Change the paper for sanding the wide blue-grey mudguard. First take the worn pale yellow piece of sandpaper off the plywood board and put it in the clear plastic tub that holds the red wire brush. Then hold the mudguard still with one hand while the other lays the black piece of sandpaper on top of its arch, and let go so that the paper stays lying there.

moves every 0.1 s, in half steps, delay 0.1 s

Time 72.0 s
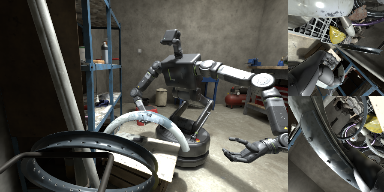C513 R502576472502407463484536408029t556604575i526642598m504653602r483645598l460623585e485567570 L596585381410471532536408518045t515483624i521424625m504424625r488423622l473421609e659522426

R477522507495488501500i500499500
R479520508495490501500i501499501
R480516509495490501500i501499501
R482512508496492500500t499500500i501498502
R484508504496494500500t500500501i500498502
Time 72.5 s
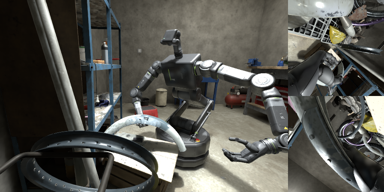C513 R497583474507406468493532405030t555604574i526643597m504653602r483645598l460623585e485567566 L596585381410471532536408518045t515483624i521424625m504424625r488423622l473421609e659522426

R486506503496494500500i500498502
R489502503t499500500i500498502l501497503
R491500504498496499500t501500500
R493498503t501500500i501499502
Rt500500501l500497503
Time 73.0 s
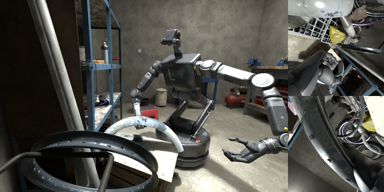C513 R494586475508405470497530405028t556604574i526641598m504653602r483645598l461622585e486567564 L596585381410471532536408518045t515483624i521424625m504424625r488423622l473421609e659522426

Rl500498502
Ri501500500
hold
Rt502499500i500501500
R500490500
R501488498t501500500
R500486496503502499500i500499501l500499502
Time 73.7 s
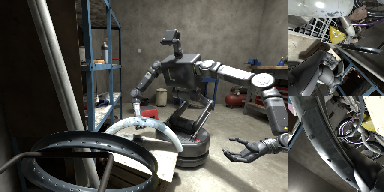C513 R494586475508405470497530405031t557603575i527646595m504653602r483645598l460622586e486567564 L596585381410471532536408518045t515483624i521424625m504424625r488423622l473421609e659522426

R500484493504502500500t498501500
R499486490507502500500l501498503
R499488490508502498500t500500499i500498503e487488499
R501494491508502498500t499500500i500497503l500498502e489490498
R501496491507502500500i500498503e494494499
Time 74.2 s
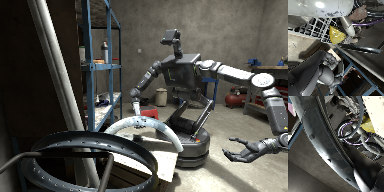C513 R494585473507407465496535406031t556604574i527645595m504653602r483645598l461622586e483565565 L596585381410471532536409518045t515483624i521424625m504424625r488423622l473421609e659522426

R501500491507500500500
R500500493i500498503
R499500497503500499500i500495505
R500502500
R500502500
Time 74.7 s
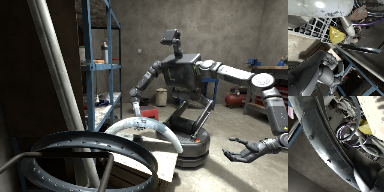C513 R494587471507408461495539408030t555604574i527644597m504653602r483645598l460622586e484566565 L596585381410471532536408518045t515483624i521424625m504424625r488423622l473421609e659522426

R500504500i501499501
R500506500l500500501
R500508500i500501499
R502506501t499501500i500502498l500501499
R501504503l500502497
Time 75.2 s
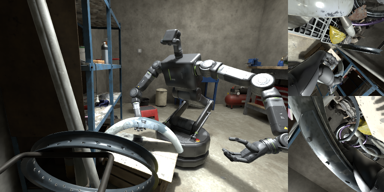C513 R494589471507408461495539408029t555604574i527642599m504653602r483645598l460622587e485566563 L596585381410471532536408518045t515483624i521424625m504424625r488423622l473421609e659522426

R501502503t501500500l500502498
R499500502t501500500
Rt501499500
Rt499500500l500501498
Rl500500499
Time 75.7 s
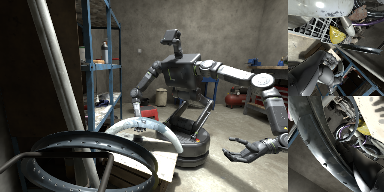C513 R494589471507408460495539408030t556604574i527643597m504653602r483645598l460624584e485567563 L596585381410471532536408518045t515483624i521424625m504424625r488423622l473421609e659522426

Rl500499501
hold
R499496502
hold
hold
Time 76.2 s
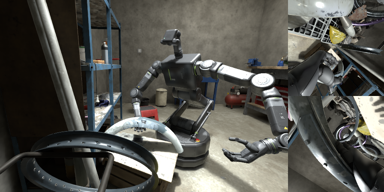C513 R493589471507408460495539408029t555604574i527643597m504653602r483645598l460623585e485567563 L596585381410471532536409518045t515483624i521424625m504424625r488423622l473421609e659522426

R498512496507500497500 Lt500501500i500499500m500498500r500499500l500499500
R493526491513500494500 Lt500506500i500493500m500493500r500493500l500494500
R494536487517500491500 Lt500512500i500488500m500488500r500488500l500490500
R491536488518500492500 Lt500516500i500484500m500484500r500484500l500488499
R494536494520500491500 Lt500517500i500486500m500483500r500483500l500488497
R492532509518500492500t501500500 Lt500517499i500487500m500483500r500483500l500488495
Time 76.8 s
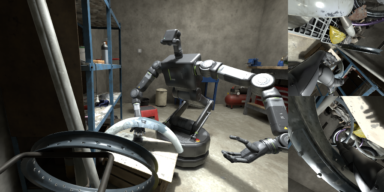C513 R492597468502413450498550413029t555604574i527643597m504653602r483645598l460623585e486567563 L596585381410471532536408518074t515497625i521408626m504408625r488408622l473408608e659522426

R497520540512500495500 Lt500517496i500483496m500483497r500484497l500488493
R499508572505500499500 Lt500517493i500483492m500484494r500487495l500486491
R502500592503500499500 Lt502516491i500481489m500485491r500488493l499485489
R499498595503500499500 Lt499516489i500484489m500483488r500482487l497483486
R499496595 Lt498514488i500487489m500489491l496484484
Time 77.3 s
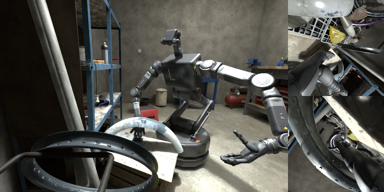C513 R491601479499418443499557418030t556604574i527643597m504653602r483645598l460623585e484566573 L596585381410471532536409518096t516522618i521385619m504384620r488386617l473392599e659522426

R499496595502500501500 Lt499509491i500492492m500491492
R499488595503500502500 Lt500504496m500495496r500495496
R497480596504500500500 Lt501501499
R494468592506500501500 Ll499497496
R493462586507500500500e475442566
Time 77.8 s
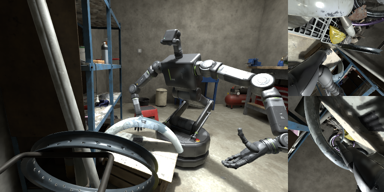C513 R491598504499420440499560420030t556604574i527643597m504653602r483645598l460623585e478556594 L596585381410471532536409518096t515536606i521370607m504370608r488370605l470378587e659522426

R492464568507500500500
R495470548504500500500
R496484526
R500492512
hold
